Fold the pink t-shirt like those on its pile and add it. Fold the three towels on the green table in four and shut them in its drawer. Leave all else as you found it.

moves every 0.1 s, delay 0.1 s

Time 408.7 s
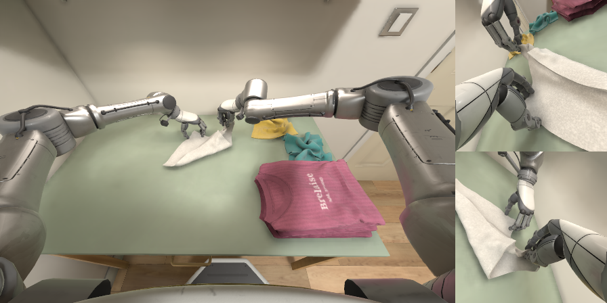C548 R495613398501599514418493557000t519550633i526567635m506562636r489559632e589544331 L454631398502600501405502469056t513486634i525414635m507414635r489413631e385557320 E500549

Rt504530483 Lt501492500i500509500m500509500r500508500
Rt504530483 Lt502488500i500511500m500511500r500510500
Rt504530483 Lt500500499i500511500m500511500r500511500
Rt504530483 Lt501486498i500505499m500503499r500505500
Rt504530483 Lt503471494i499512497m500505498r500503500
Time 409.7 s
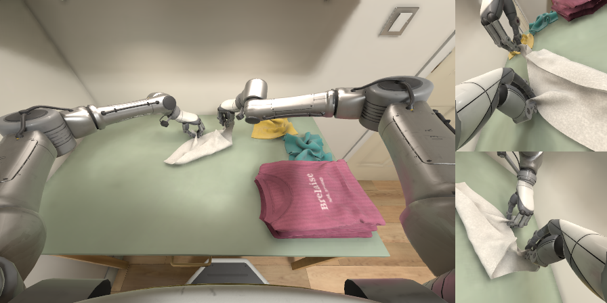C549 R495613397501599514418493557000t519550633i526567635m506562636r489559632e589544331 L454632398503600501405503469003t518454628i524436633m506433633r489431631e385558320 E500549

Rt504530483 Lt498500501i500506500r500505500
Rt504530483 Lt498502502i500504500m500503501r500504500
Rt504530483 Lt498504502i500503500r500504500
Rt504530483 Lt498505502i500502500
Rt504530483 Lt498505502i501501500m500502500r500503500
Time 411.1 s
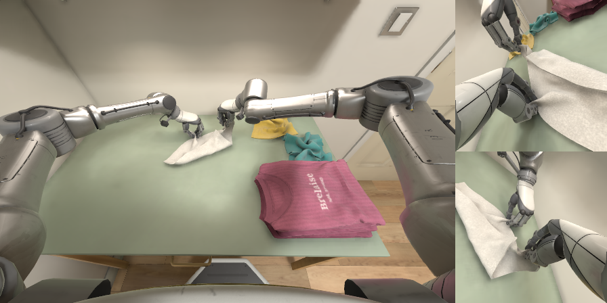C549 R495613397501599514418493557000t519550633i526567635m506562636r489559632e589544331 L455632398503600501405503469003t517458632i524440634m506439634r489441631e384558320 E500549

Rt504530483 Lt502474488
Rt504530483 Lt502474488i499516494m500509497
Rt504530483 Lt503474487i499517493r500502500
Rt504530483 Lt503473487i498518493m500510496
Rt504530483 Lt503473487m500511496r500502500
Rt504530483 Lt503472487
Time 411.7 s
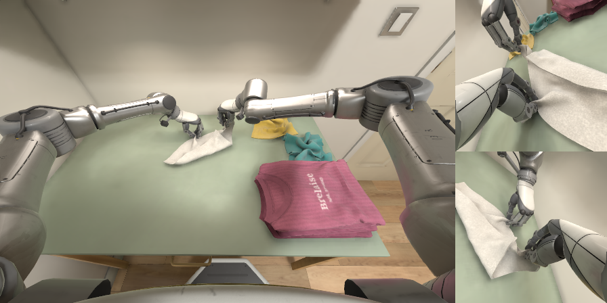C549 R495613397501599514418492557000t519550633i526567635m506562636r489559632e589544331 L454632398503600501405503469001t517457632i525440635m506440635r489444631e384558320 E500549

Rt504530483 Lt503472487i496518493r500502500
Rt504530483 Lt503471486
Rt504530483 Lt503471486i496518492m499511495
Rt504530483 Lt503470486i496519492m499511495r500501500
Rt504530483 Lt503470486
Rt504530483 Lt503470486m500511495
Rt504530483 Lt504469485r500501500
Rt504530483 Lt504469485i497519491m500511495
Rt504530483 L499500499t504469485
Rt504530483 L498494498500497500500t504469485
R500499498t504530483 L497485497501494499500t504469485
R500497497500501500500t504530483 L496475497503491499500t504469485m501512495r500501500
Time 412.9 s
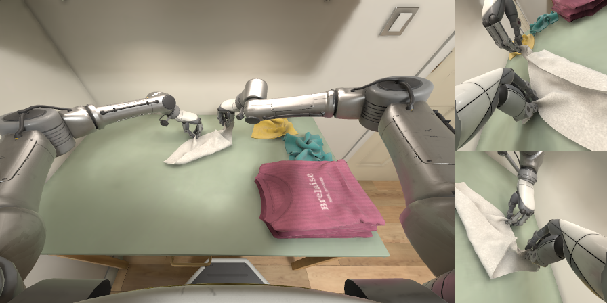C549 R495613397501599514418493557000t519550633i526567635m506562636r489559632e589544330 L454630397503600501406503466000t517458633i527442635m505442635r489447631e382556318 E500549

R500495497501502500500t504530483 L493470497504489500500t504469485e484478491
R500493497501502500500t504530483 L488469496505486500500t504469485e481475488
R500490497501503501500t504530483 L484469496506485501500t504469485i494519492
R500486498502503501500t504530483 L483469496507485501500t504468485m498512494
R499484498503503500500t504530483 L484468496507487500500t504468485r500501500
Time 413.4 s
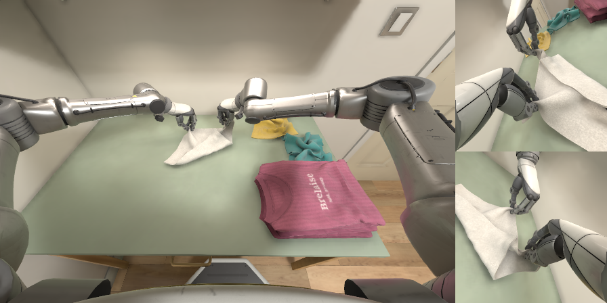C549 R494610397500599515420491560000t519550633i526567635m506562636r489559632e590544330 L448615397501599511416507446000t517458633i527442635m508441636r489448631e371544311 E500549

R497479497506504500500t504530483 L486467496509490499500t504467484i494519491m498513494
R496474496509504501500t504530483 L487466496510493499500t504467484i494520491
R495469496510504502500t504530483 L488464496511495499500t504467484
R496466497510504501500t504530483 L490463497511495499500t504467484i497522490
R497465498510504501500t504530483e501491501 L492463499510496499500t504467484
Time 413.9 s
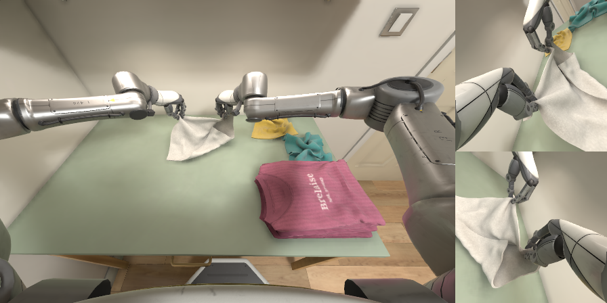C549 R492596396500596528425482563000t519550633i526567635m506562636r489559632e592543329 L441597396500596528426519436000t517457634i522441636m507442636r489449631e362541300 E500549

R499465499510503501500t504530483 L494464502510497499500t504467483m499513493
R499465502509502501500t504530483 L495464504510498499500t504467484m499514493
R499465505509502501500t504530483 L497465505509499500500t504467484e497493496
R499468507508501500500t504530483 L497468506508499500500t504467484i496523490e500490499
R500473506507501500500t504530483 L498473506507499500500t504467484e500495500
